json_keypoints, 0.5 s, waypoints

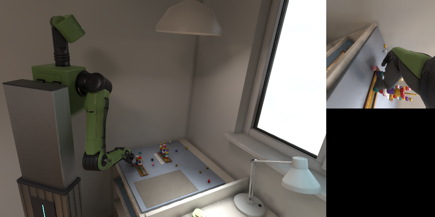R 337 -240 809, 36 -47 -81, 82 58 3, 17, tips 17 24 107, 17 70 108, 6 44 74, -10 40 65. Base. Camera -731 -674 1624, 92 22 -33, 25 -97 7
{"arm": {"points": [293.8, -183.7, 906.6, 321.4, -250.4, 809.0, 352.0, -228.8, 810.0], "thumb": [16.7, 24.3, 106.6], "index": [16.8, 69.8, 108.1], "middle": [6.1, 43.5, 73.9], "ring": [-9.5, 40.3, 65.4]}, "base": [0.0, 0.0, 0.000]}

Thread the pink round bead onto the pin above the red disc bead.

{"arm": {"points": [302.8, -179.5, 884.7, 330.5, -245.9, 786.9, 361.2, -224.4, 788.1], "thumb": [16.7, 24.4, 106.6], "index": [16.7, 70.5, 107.7], "middle": [6.1, 43.5, 74.0], "ring": [-9.5, 40.3, 65.5]}}
